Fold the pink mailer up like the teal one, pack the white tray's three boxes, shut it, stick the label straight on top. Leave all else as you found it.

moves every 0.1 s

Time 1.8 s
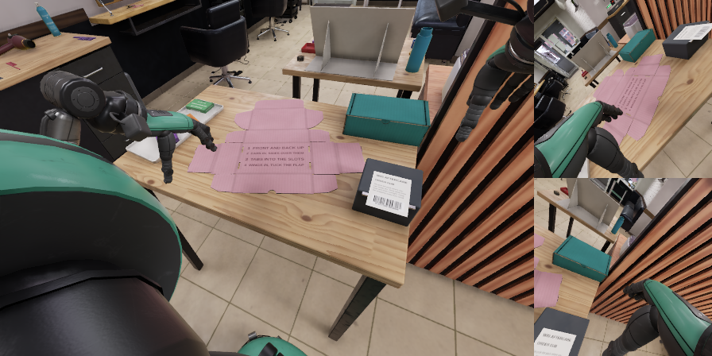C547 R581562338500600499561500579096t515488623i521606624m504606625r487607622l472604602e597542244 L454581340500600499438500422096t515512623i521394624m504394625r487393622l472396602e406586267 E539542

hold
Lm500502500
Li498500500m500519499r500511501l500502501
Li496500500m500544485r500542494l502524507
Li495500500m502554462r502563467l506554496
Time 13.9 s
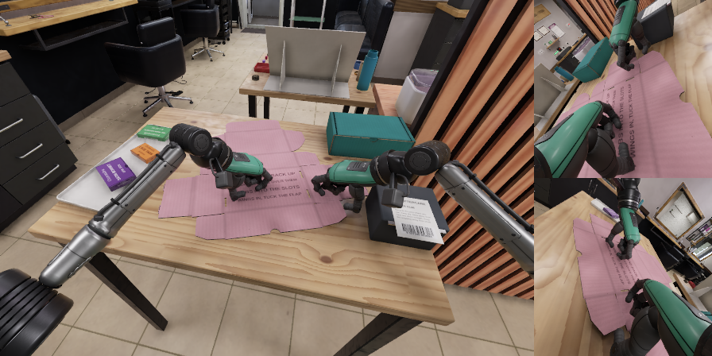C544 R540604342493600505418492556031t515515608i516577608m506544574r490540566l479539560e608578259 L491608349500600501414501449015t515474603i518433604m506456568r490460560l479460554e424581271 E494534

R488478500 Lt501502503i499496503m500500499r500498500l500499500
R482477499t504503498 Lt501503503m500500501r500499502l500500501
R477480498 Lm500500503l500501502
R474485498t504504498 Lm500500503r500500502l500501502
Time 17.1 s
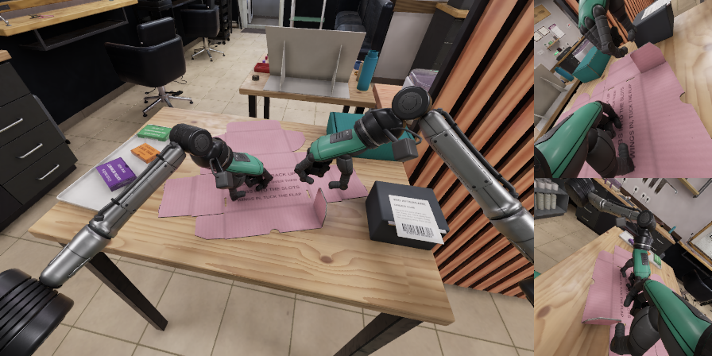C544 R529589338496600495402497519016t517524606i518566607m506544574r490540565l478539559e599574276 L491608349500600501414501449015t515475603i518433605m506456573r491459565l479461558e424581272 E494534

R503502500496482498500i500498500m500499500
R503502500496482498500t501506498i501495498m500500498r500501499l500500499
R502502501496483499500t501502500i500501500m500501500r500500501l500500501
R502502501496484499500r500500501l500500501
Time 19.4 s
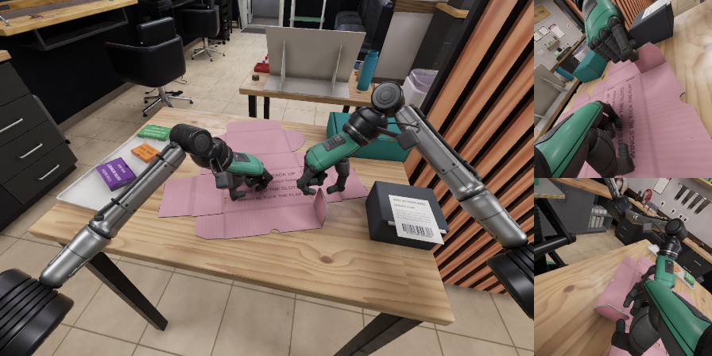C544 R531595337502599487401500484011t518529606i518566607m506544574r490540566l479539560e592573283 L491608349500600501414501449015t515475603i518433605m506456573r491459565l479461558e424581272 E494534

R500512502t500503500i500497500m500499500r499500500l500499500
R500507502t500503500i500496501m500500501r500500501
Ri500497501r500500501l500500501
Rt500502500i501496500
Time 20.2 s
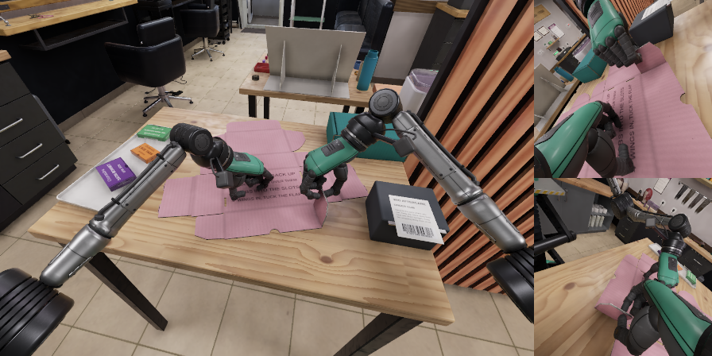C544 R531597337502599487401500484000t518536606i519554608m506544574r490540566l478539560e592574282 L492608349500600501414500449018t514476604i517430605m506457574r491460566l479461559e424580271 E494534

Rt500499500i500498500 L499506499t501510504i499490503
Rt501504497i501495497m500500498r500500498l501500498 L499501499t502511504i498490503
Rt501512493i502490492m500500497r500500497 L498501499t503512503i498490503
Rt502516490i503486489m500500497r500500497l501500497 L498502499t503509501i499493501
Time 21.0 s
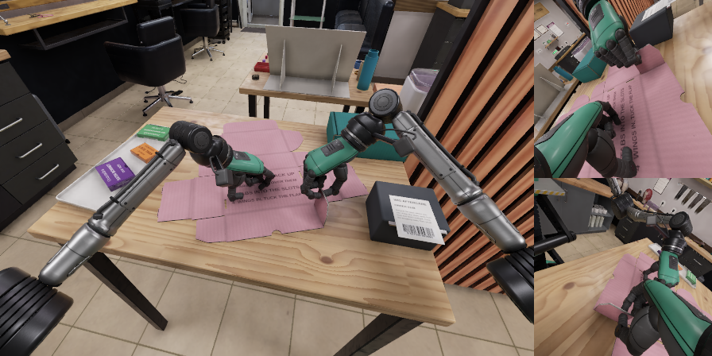C544 R531597337502599487401500484000t518538605i519552607m507544568r490540561l479540555e592574282 L491607348500600500414500449023t517479607i517427606m506456572r491460564l479461558e424580271 E494534

R500500500500495500500t501510495i502489493m500500497r500501497l500500498 L489495494500498500500t500486496i502514495m500500497r500500497
R495500498500492499500t500505497i501493495m500500497l500500498 L484488491500497499500t501492497i501507499m500500497r499500497l501499498
R490500496500490499500t500504498i501494496m500500497r500501497l500501498 L482486488500496499500t500508501i499494504m500500504r499500504l500500503
R487500495500491500500m500500497l500501498 L482487489500496500500t500508502m500501504r500499504
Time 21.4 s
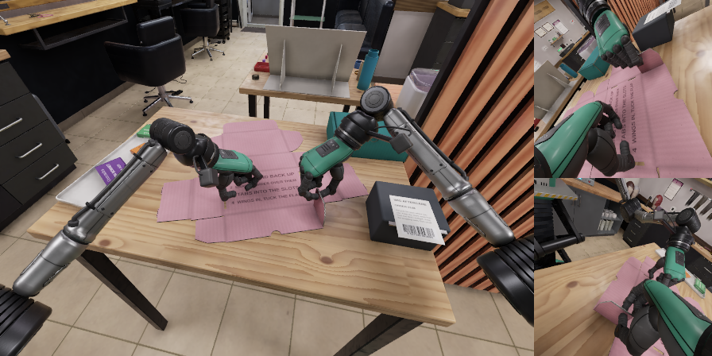C544 R528597336504599487404500472000t518538605i519552607m507544564r490541557l479540552e589573284 L485603344500600500417500445016t517475605i517432607m506457572r490460564l479460558e419581268 E494534

R484500494500493500500t501507498i502492496m500501498r500501499 L486489491t500507502m500500504l500501503
R485501494500495500500 L492494495499499500500t500502500r500500501
R487501494500496500500t500509496i500490494r499502499l500501499 L497498498
R492501496t500512494i497489492
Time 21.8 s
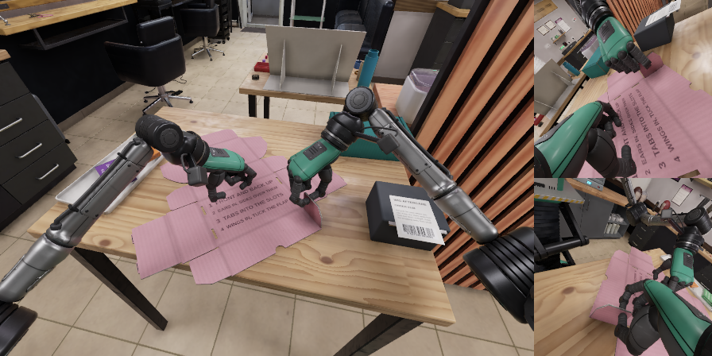C544 R523597333505599487406500466000t518538605i521552608m507545563r490542556l478541551e586573286 L482600342500600500417500444022t517479606i517428608m506457574r490460566l479461559e415581266 E494534

Rt501509496i499491493
Rt503511494i502489491
Rt503512493i503487490
Rm500500499
Rt503507497i502491494r500501499
Ri502492494
R499501500500501500500t503508496i502490493
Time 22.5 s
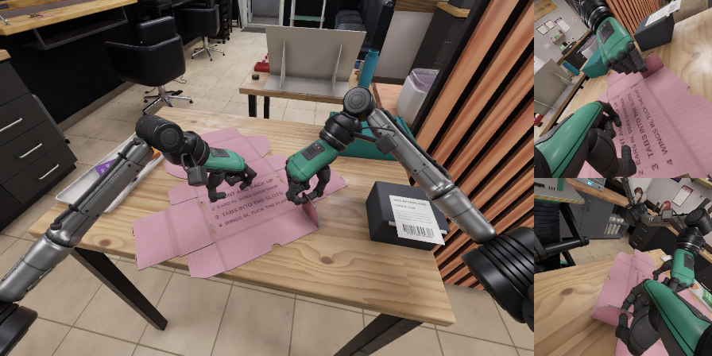C544 R522597333505599487406500466000t517538605i519552608m507545562r490543555l478542550e585574286 L482600342500600500417500444022t517479606i517428608m506457574r490460566l479461559e415581266 E494534

R498501499500504500500t503507497i502491494
R497500499500507500500t503509496i503489492m500500501
R497500499500509500500t503512494i503488490r500500501
R496500499500510500500t503513493i503486489
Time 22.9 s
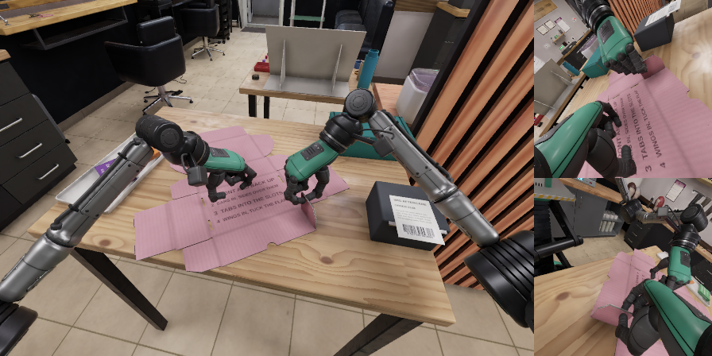C544 R521597333504599487403500474000t517538605i519552608m507545562r490544555l478542550e586575284 L482600342500600500417500444022t517479606i517428608m506457574r490460566l479461559e415581266 E494534

R496500499500510500500t503510495i503489491
R496500499500508501500t503507497i502491493m500500499r500500499
R497500499500507501500i502492494
R498500499500505500500
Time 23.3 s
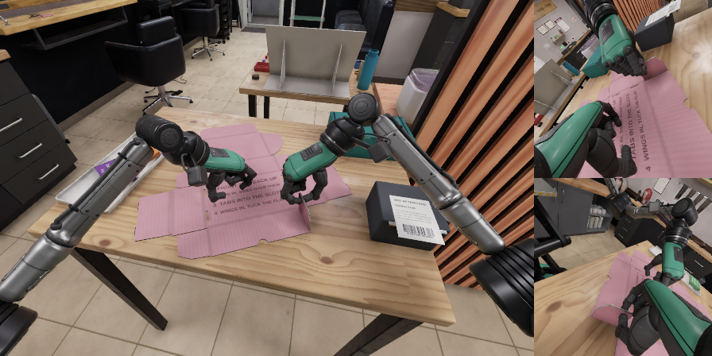C544 R519597333502599486401500486000t517538606i519552608m507545562r490543555l478542550e588576282 L482600342500600500417500444022t517479606i517428608m506457574r490460566l479461559e415581266 E494534

Rm500500501
hold
hold
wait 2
R500500499
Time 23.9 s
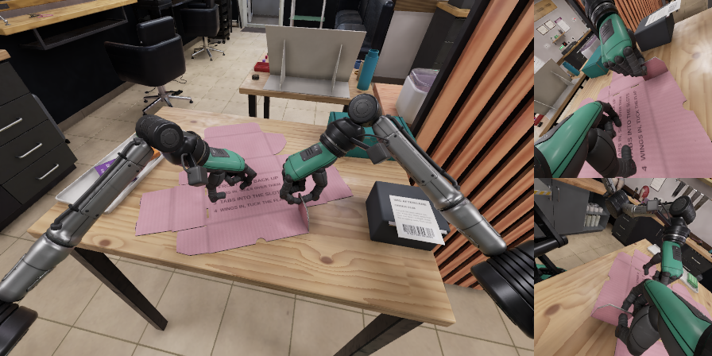C544 R519597332502599486401500488000t517538606i519552608m507545563r490543555l478542550e588576282 L482601342500600500417500444022t517479606i517428608m506457574r490460566l479461559e415581266 E494534

R500499498
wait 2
Rt502506498
Rt501503499i501496497 L499499499
Rt500499500i500501500 L498499499
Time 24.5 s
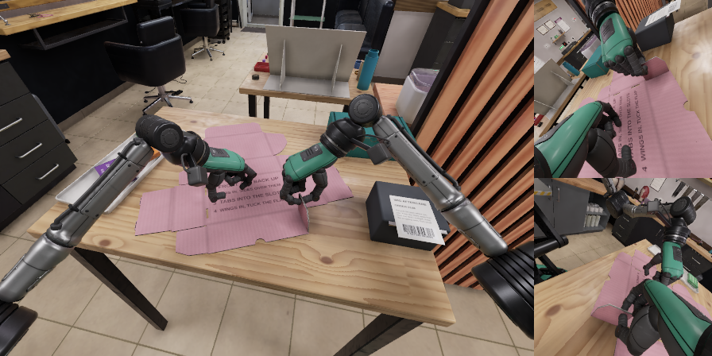C544 R519597332502599486401500488000t517538606i519552608m507545563r490543555l478542550e588576282 L482600342500600500417500444022t517479606i517428608m506457574r490460566l479461559e415581266 E494534

hold
Rt500498500i500502500
R500494500t500498500i499502500
R500488501t500496500i499503500
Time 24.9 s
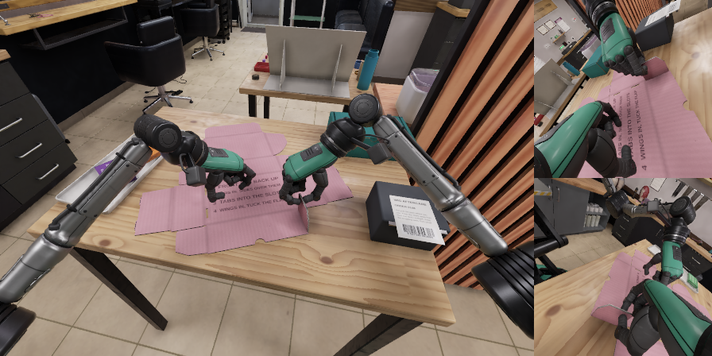C544 R519596332502599486401500488000t517536606i519554608m507545563r490543555l478542550e588576282 L481600342500600500417500444022t517479606i517428608m506457574r490460566l479461559e415581266 E494534

R500483505501502500500t500492501i499511500m500499505r500499502l500500503
R501482512501505500500t499486500i498515499m500499506r500498506l500499503
R502487525502509501500t498484501i498518499m500500506r500498504l501498506
R503495536503513501500t498489502i498513500m500500506r500498506l501497504
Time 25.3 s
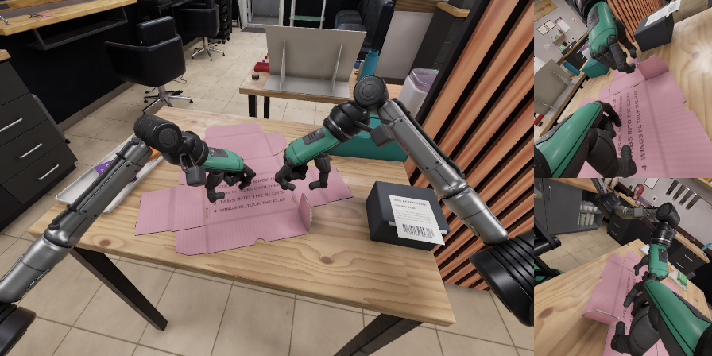C544 R520590338500599488400500494020t516522606i517570608m507544569r490541560l478540554e587573285 L481600342500600500417500444022t517479606i517428608m506457574r490460566l479461559e415581266 E494534

R504499543504516501500t500495500m500500505r500499505l501499504 L500500500500501500500
R505499545504517501500r500500504l500500503
R505499545505517502500r500500502l500500502
R504500545505517502500r500500502l500500502
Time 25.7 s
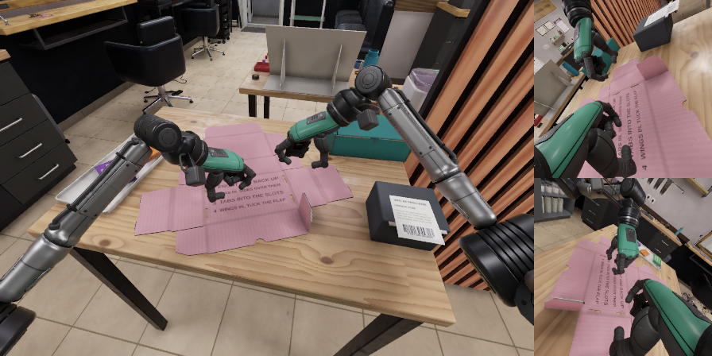C544 R521589356496600493402497518029t516517607i516577608m507544574r490540565l478539559e583570289 L481600342500600500417500444022t517479606i517428608m506457574r490460566l479461559e415580266 E494534

R504500545505517501500r500500501
R504500545505517501500 L500502500
R504502545505517501500 L500511499
R504506543505517501500 L500519499
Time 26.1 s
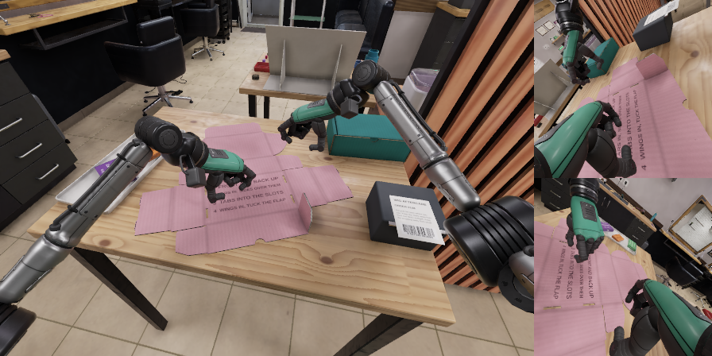C544 R522589375493600500409494541029t516517607i516577608m507544574r490540566l478539560e577566294 L481602342500600500417500444022t517479606i517428608m506457574r490460566l479461559e415581265 E494534

R503519531504512500500 L500519500
R501530518503507500500 L500515500
R500532507 L500514500
R500524502 L500516499
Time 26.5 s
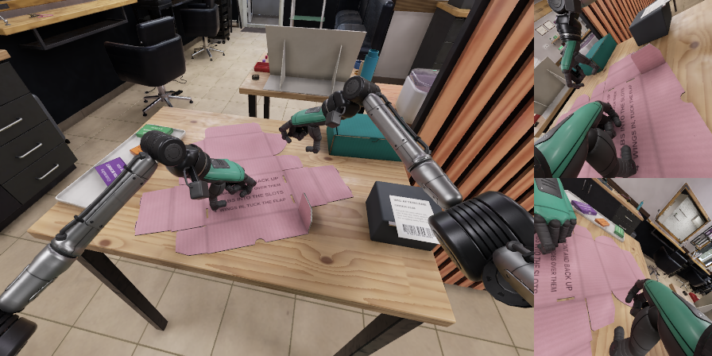C544 R523599385493600504415491551029t516517607i516577608m507544574r490540566l478539560e573567295 L482608342501600500417501444021t517479605i517428607m506457574r490460566l479461559e415583264 E494534

R501514500 L499517499t499500501
L499517499499500501500
R500503502 Lt500500502
Lt500499501i500501501
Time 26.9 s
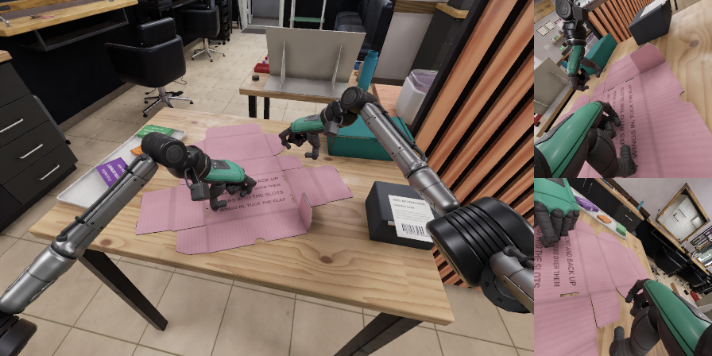C544 R523603385493600505415491551029t516517607i516577608m507544574r490540566l478539560e573568295 L481608343500600501417501444021t517478605i517428606m506457574r490460566l479461559e415583264 E494534

Lt500497501i500503500m500500497r500499498l500499498
Lt500495501i500505500r500500497l501500497
L500516500i501505500m500500497r500500497l501500497
Lt501496501m500500497r500500497l501500497
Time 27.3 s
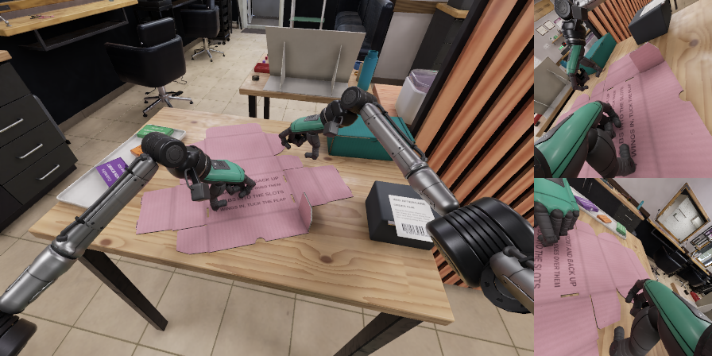C544 R523603385493600505415491551029t516517607i516577608m507544574r490540566l478539560e573568295 L481608343500600501417500444018t516476604i517431605m506457571r490460563l479461557e415583264 E494534

R500501504 Lt501498501i500501501m500500497r500500497
R500502505 Lt501499502i500500502m500500497r500500497l500500498
Lt501501503i500499503m500500497r500499498l500499498
Li499498503m500499499l500499499
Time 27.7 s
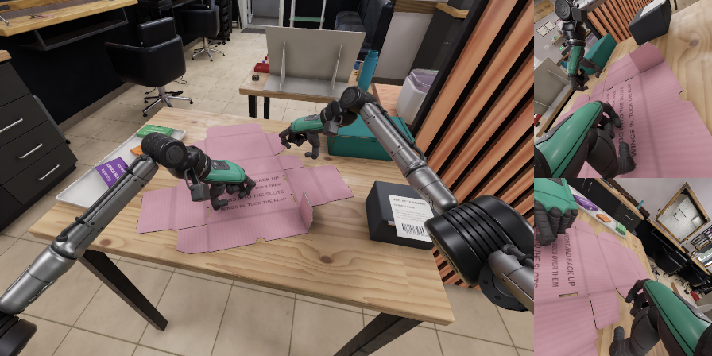C544 R523603386493600505415491551029t516517607i516577608m507544574r490540566l478539560e572568295 L481608343500600501417501444015t516474603i518432605m506456567r490459559l479460554e415583264 E494534

Lt500503503m500500501r500499501l500500501
Li499497502m500500503r500500502l500500502
R500503502 Lr500500503l500501503
R501509503 Lm500500503
R502515504 Lt501503503r500500502l500500502
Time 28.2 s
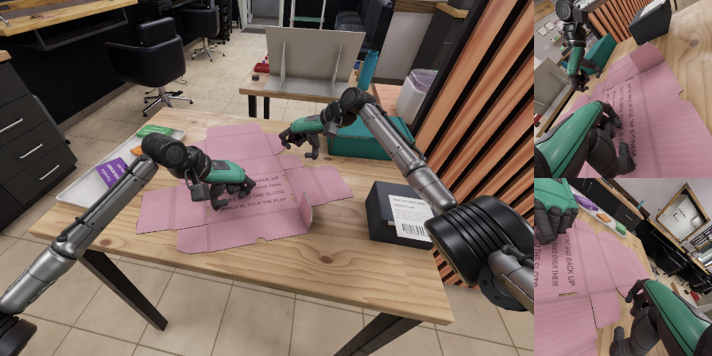C544 R523604386493600505415491551029t516517607i516577608m507544574r490540566l478539560e572568295 L481608343500600501417501444016t516475603i518432605m506456570r490459562l478461557e415583264 E494534

R500514504 Lm500500502
R497510502 Lr500500502
R493505500 Lm500500501l501500501
R491504499
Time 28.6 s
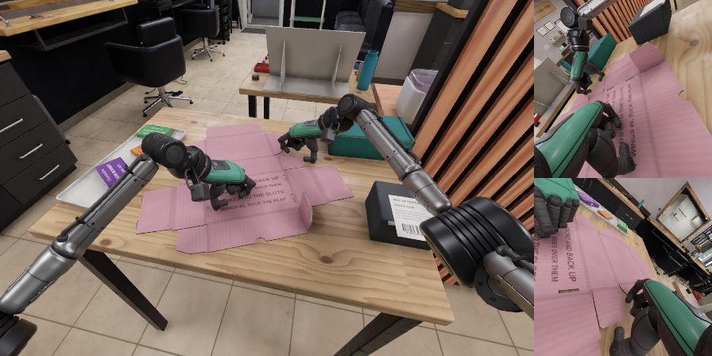C544 R522607386493600505415491551029t516517607i516577608m507544574r490540566l478539560e571569295 L481608343500600501417501444016t516475603i518432605m506456572r490459564l479460558e415583264 E494534

R492504500
R495504501
R496503501 Lm500500501
R496502501 Li499496503
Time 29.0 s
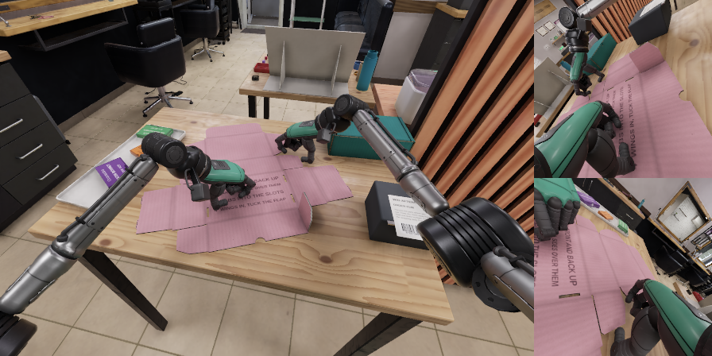C544 R520607386493600505415491551029t515516607i516577608m507544574r490540566l478539560e570569295 L481608343500600501417501444016t516475603i518432605m506456573r490459565l479460558e415583264 E494534

R496499501t502500500
R496494501
R495488500t503500500
R493483500t504501500
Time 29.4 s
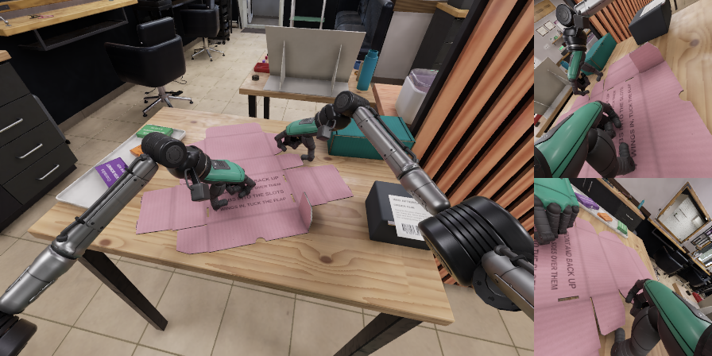C544 R520605386493600505414491551030t514516607i516577608m507544574r490540566l478539560e570568295 L481608343500600501417501444016t516475603i518432605m506456573r490459565l479460558e415583264 E494534

R488479498
R482478497t505501499
R477481496499501500500
R474487496t506501499
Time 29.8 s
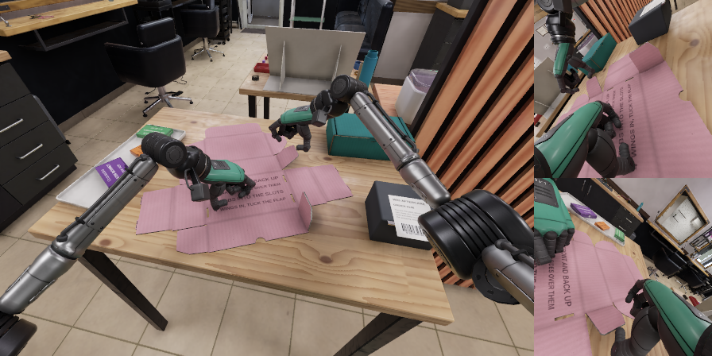C544 R515595385493600505415491551029t514517607i516577608m507544574r490540566l478539560e569566297 L481608343500600501417501444016t516475603i518432605m506456573r490459565l479460558e415583264 E494534

R473493495e494498502
R474500495t505500500
R476509495
R476516496t502498501
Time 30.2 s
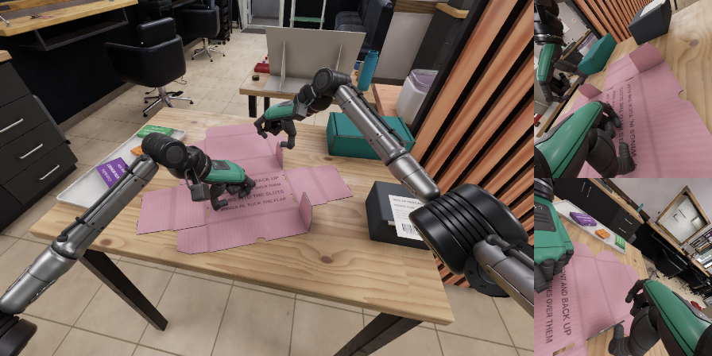C544 R504592382493600505415491552026t519520606i516577608m507544574r490540566l478539560e566565298 L481608343500600501417501444016t516475603i517432605m506456573r490459565l479460558e415583264 E494534

R477522496t501496501
R477522496t499496501
R481520497t499498500
R486520498t498499500
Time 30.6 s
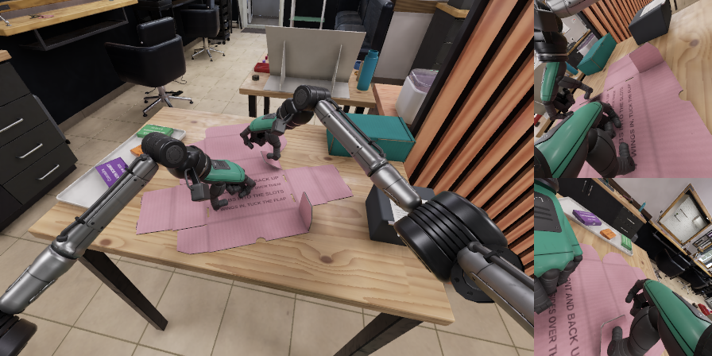C544 R495601380493600504415492552030t519516607i516577608m507544574r490540566l478539560e562569296 L481608343500600501417501444016t516475603i517432605m506456573r490459565l479460558e415583264 E494534

R491518500
R494515501t498500500
R497509501
R499504501
